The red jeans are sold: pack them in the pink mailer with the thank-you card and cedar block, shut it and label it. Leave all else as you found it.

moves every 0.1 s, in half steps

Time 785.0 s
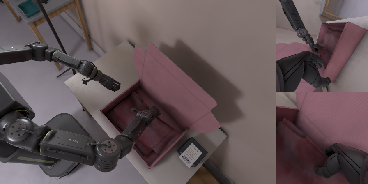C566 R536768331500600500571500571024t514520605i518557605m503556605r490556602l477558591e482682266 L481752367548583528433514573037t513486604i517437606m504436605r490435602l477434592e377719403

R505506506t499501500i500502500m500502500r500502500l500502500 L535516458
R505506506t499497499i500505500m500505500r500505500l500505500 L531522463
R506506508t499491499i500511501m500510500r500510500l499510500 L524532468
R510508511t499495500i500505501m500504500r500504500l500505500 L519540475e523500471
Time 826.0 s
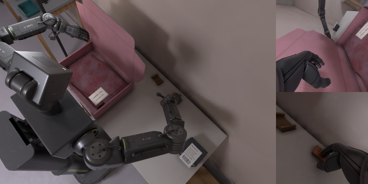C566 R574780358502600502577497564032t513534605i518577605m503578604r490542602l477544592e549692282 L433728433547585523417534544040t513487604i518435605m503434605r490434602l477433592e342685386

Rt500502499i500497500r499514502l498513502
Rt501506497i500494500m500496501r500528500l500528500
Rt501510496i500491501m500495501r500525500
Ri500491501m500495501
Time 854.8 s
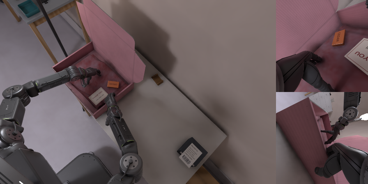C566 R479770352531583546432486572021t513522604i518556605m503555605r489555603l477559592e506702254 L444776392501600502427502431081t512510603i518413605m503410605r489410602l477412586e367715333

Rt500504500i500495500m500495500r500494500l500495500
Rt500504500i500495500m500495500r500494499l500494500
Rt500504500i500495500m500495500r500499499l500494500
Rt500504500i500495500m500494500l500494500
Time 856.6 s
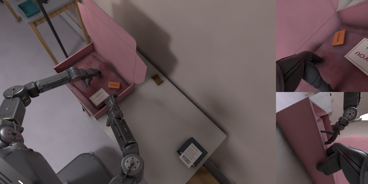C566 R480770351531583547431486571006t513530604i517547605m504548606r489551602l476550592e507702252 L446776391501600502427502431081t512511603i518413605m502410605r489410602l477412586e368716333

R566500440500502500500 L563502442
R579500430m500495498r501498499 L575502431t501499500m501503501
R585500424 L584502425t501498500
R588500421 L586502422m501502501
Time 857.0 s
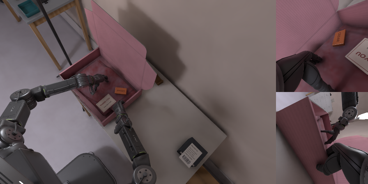C566 R491770341532583547432486572006t513530604i517547605m503548606r490550602l476550592e518703242 L457776381501600502427502431081t513511603i518413605m502412605r489410602l477412586e373721331

R590500420 L588504421t500498500
R590500420t501510497i500493498r500499500 L590504420t500498500m502501501
R592500419 L590504420
R592500419 L590504420498502501500t501498501m502500501
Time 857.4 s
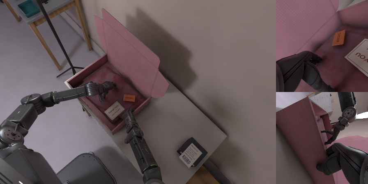C566 R508770327532583547431486571006t513530604i518547606m503548606r490551602l476550592e528700229 L474776367501600502428503431081t513508603i518413605m503411605r489410602l477412586e383728328

R592502419 L590504420t501498501
R592500419 L590504420t501497501
R592502419500504500500 L590504420m502501501e580522476
R592502419m500494497l502498500 L590504420e582518475
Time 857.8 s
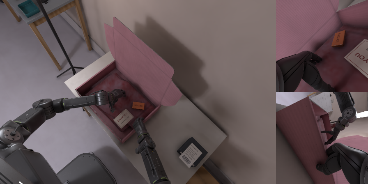C566 R522770314532582547432486572006t513530604i518547606m503549606r490551602l476550592e534695218 L489776354501600502427503432081t513508603i518412605m503410606r489410602l477412586e395733324

R591502417 L590504420
R592502419 L589504418498502501500t501499500
R592502419 L589504418m501502500
R593502418 L590504420
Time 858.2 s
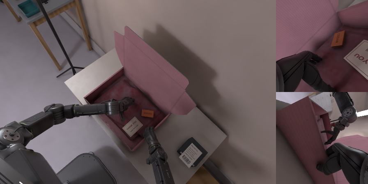C566 R535770303532582547432486572006t513530604i518547606m503549606r490551602l477550592e538690208 L501776343501600502427503432081t513507603i518412605m504410606r489410602l477412586e408735318

R592502419 L588504421
R588502421498502501500 L585504424t502499500
R584502425 L580504427498502501500
R573502435 L569504437t502498501
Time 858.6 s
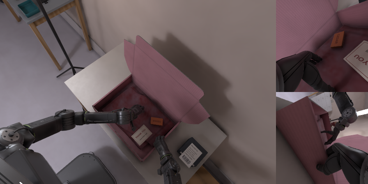C566 R551770289532583546432486572006t513530604i518547606m503549606r490551602l477551593e540685201 L517776329501600502426502432081t513507603i518412605m504410605r489410602l477412586e422735311

R560502446t502507498i499495498m501495498l500497499 L557504447
R540502463t501502499i500498499m500498499r500499500l500499500 L535498467m500502501
Rt500499500i500501500m500501500r500501500l500501500 L518490482t501499500m500501501
Rt500499500i500501500m500501500r500502500l501502500 L505484493e507490505
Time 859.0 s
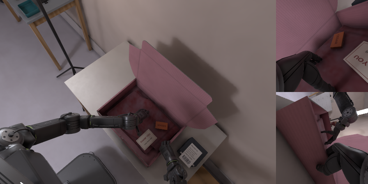C566 R557770283532583546432486572008t513529604i518549606m503550606r490552602l476552593e540684198 L524776324501600501426502433081t514506604i518412605m504411606r489410602l477412586e429734307

Rr500501500l501500500 L499478498t500502500
Rt500499500i500501500m500500499r500501500l501500500 L497476499t499504500m500499500
Rt500495500i500503499m500503499r500504500l501503500 L497478499
Rt500493500i500509499m500507499r500506499l500505499 Lm500499499
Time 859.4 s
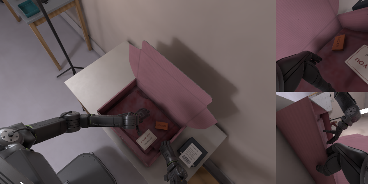C566 R557770283532583546433486573014t513526604i518552606m503553605r490555602l477555593e540684198 L524772324501600501426502433081t513510603i518412605m504411606r489410602l477412586e430733308

Rt500495500i500509499m500507499l501505499 L498492501
Ri500505500m500504500r500501500l501505499
Ri500501500m500500501l501503499
Ri500498500m500498500l500501500
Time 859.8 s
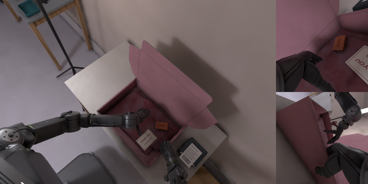C566 R557770283532583546433486573023t513522604i518558605m503557606r490558602l477560591e540684198 L524772324501600501426501433081t513510603i518412605m504410605r489410602l477412586e430732308

Rl500499500
hold
Rl500499500
R495498503 L496500500
hold
L496500502
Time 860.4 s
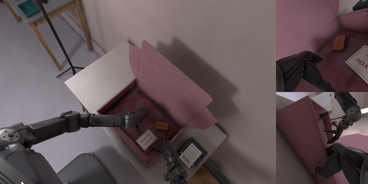C566 R557770283532583546433486573022t513522604i518557605m503557605r490557602l477559592e540684198 L523772324501600501426501433081t513510603i518412605m504410605r489410602l477412586e429732309

R496498502
hold
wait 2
R497456499501502502500t500496500i500503500m500504500r500503500l500503500e502476486 L497456499e503484521
R499416498502504504500i500504500l500504500e505450473 L496412502i500499500m500501500r500501500l500501500e506462548
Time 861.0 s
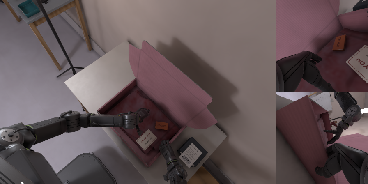C566 R557769283532583546433486573023t513522604i518557605m503557605r490558602l477559592e540683198 L524771324501600501426501433081t513510603i518412605m504410605r489410602l477412586e429732309

R504396496505508511500t500495500i500504500m500504500r500504500l500504500e503444461 L491378509503502496500e500440576
R508406494507512519500e502458463 L483372515505504493500t499498501i500503501m500503501r500502500l500501501e494424592
R513422491511516526500e499478462 L479372521506506490500t499497501i499502501m500502501r500503500l500502502e486404603
R517434489512518530500m500501500e497492463 L477376525508506489500t500492502i499504501m500503500r500506500l500505503e481392601
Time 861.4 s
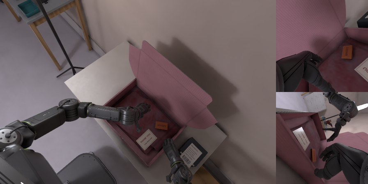C566 R558753283528584547439477576031t512517604i518561605m503561605r490562602l477563592e541675191 L522750326505600504425506434081t513509604i518414605m504413606r489413602l477413586e429721323

R521444488514522533500 L472376529508506489500t500495501i500504500m500504500r500503500l500502501e475394588
R521452488515524535500 L469376531509506487500t500495500i500502500r500504500l500503501e466402575
R521458488517526539500 L466374535510508484500i500499499m500504500r500504500e460396569
R522460487519526538500 L466376535512510483500t500497499i500500498m500507499l500503502e451390564
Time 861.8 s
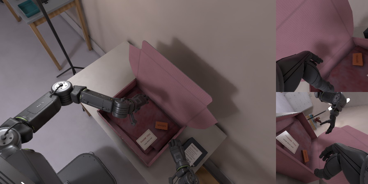C566 R562744281517584551457460581032t512517604i518561605m503562605r490562602l477563592e540675185 L518730331513599509423516438070t513502605i517421607m504417606r489418602l477418588e423704337

R522460487519526538500 L465376537512510483500t500496500i500504499m500504500r500504500l500506503e448382557
R522460487517526539500 L465376537512510483500t500495500i500504498m500505500r500504500l500508503e447378546
R522460487517526539500 L465378537510508484500t500494500i500507499m500505500r500504500l500507502e446382536
R522462485517526539500 L466378535510508484500i500503500m500507500r500506500e444406526
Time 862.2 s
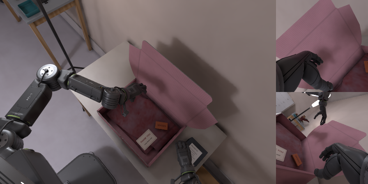C566 R566738279506581558480444581032t512517604i518561605m503562605r490562602l477563592e539676180 L513709338523596515422528444059t513497605i517426605m504424605r490423602l477426592e414684346

R522460485517526539500t500504500i500498500m500499500 L466378535510508484500t500495500i500505500l500505500e448430517
R522460487517526539500t500501500i499500500 L466378535513508485500t500495500i500505500m500507500r500506500l500505500e452450511
R522460487517526539500t500504500i500498500 L467378537513508485500t500495500r500505500l500505500e451458509
R521462488517526539500t500499500i500501500 L467378537512510483500t500494500i500505500m499507500r500507500l500505500e452462506
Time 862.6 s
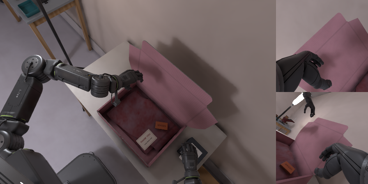C566 R569731277498576565506435576029t513519604i517560605m503561605r490562602l477563592e538677175 L508689344533592520423538450047t513491604i517432605m504431605r490430602l477432592e405673348

R520460486519526538500 L467378537512510483500i500505500l500505500e457466503
R520462486519526538500 L468386534512508483500t500496500i500505500m500505500r500505500l500504500e461468502
R522462485517526539500 L476418523510506488500t500496500i500505500m500504500r500505500
R522462485516526537500 Lt500496500
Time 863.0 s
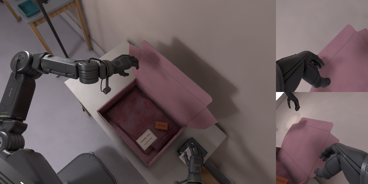C566 R573725275492568573532432566030t512518604i518561605m503561605r490562602l477563592e537679170 L504670349542587524424549456036t513486604i517438605m503438605r490436602l477437592e398667349

R522462485517526539500 L496486504t500499500i500501500m500501500
R521462488517526539500 Lt500494499i500504499m500502499
R520462486517526539500 Lt500499500i501501500m500501500
R518462487517526539500 Lt500495500i500503500m500502500
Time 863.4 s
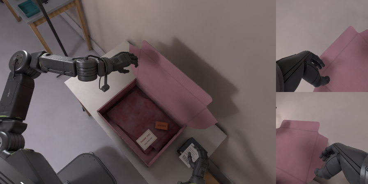C566 R577718273489558581556436553030t512518604i518561605m503561605r490562602l477563592e535679166 L504668350543587525424550457028t513481604i517441605m503440605r490439602l477437592e398667349

R520462486517526539500 Lt500501500i500498500m500500501
R518462487517526539500r500499500
R520462486517526539500 Lm500499500
R518464487515524535500
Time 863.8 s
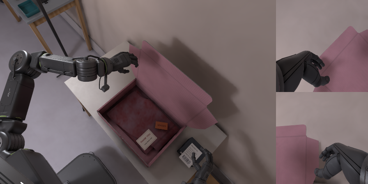C566 R580712271490549587574446539030t512518604i518561605m503561605r490562602l477563592e533681162 L504668350543587525424550457029t513482604i517440605m503440606r490439602l477437592e398667349

R511474490512518525500
hold
hold
hold
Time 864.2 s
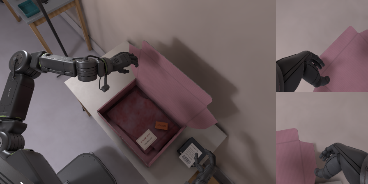C566 R583708269493542591585455528030t512518604i518561605m503561605r490561602l477563592e532681161 L504668350543587525424550457030t513482604i517439605m503439605r490439602l477437592e398667349

R498498501
hold
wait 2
B499496502
B495486508
